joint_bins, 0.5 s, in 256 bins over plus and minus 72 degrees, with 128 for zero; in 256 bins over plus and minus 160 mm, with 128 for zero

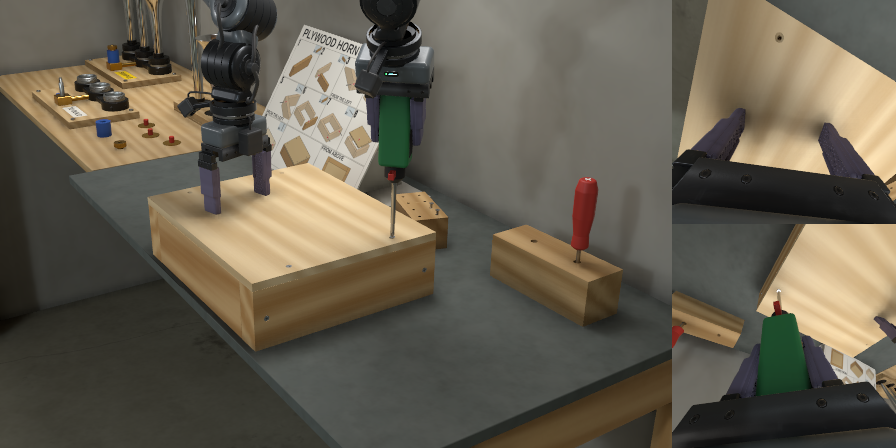R joints 70 64 -101 111 -45 -19 89, 440 -278 257, 25 21 -94, -62 79 1, 46. L joints 60 1 -112 77 -61 -25 86, 331 -31 113, 0 0 -100, 98 18 0, 94. Torso joints 748. Base. Camera -329 -1126 612, 57 72 -40, 79 -62 0

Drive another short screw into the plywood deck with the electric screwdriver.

128 128 128 127 129 128 128 99 128 128 128 128 128 128 128 255 128 128 128 128
